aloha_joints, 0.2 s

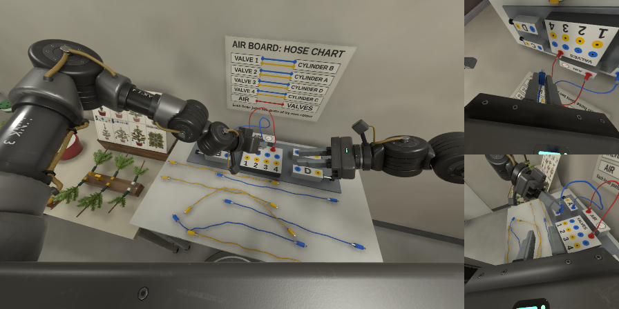R joints 87 79 -101 137 -19 6 76, 408 -205 261, 30 84 -45, 94 -34 -1, 28. L joints 98 12 -116 115 -15 -35 -38, 502 -101 213, 41 -71 -57, 62 67 -40, 14. Torso joints 780. Base. Head 0 53. Camera 124 2 648, 61 0 -80, 0 -100 0
[1.709, 0.215, -2.031, 2.015, -0.261, -0.603, -0.663, 0.12, 1.511, 1.372, -1.761, 2.400, -0.337, 0.103, 1.318, 0.25, 0.780, 0.000, 0.000, 0.000, 0.002, 0.919]

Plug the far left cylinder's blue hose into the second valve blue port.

[1.770, -0.042, -2.060, 1.875, -0.680, -0.768, -0.367, 0.00, 1.511, 1.374, -1.761, 2.399, -0.337, 0.106, 1.316, 0.25, 0.780, 0.000, 0.000, 0.000, 0.002, 0.919]
